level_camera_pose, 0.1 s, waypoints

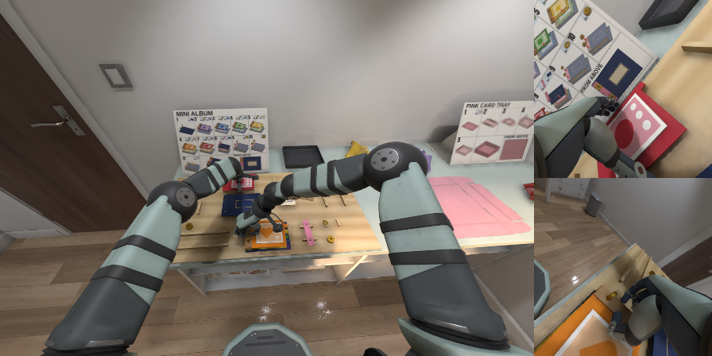R -66 578 293, 3 99 -13, -100 2 -9, 9, tips 14 23 91, 15 53 91, 6 38 52, -9 36 47. L -122 596 568, -2 100 2, 8 2 -100, 81, tips 12 23 96, 18 -101 97, 4 -102 98, -11 -102 94. Base. Camera 615, 0 71 71, 100 0 0
R484644323503599487400502491009t500500500i500500500m500500500r500500500 L470649392498600502508502400081t500500500i500500500m500500500r500500500 B500500500

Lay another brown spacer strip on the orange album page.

R484644323503599487400502491000t500504498i501496498m500500501 L470649392499600501507501400081t500498501i499502501m500503501r500501501 B501499501
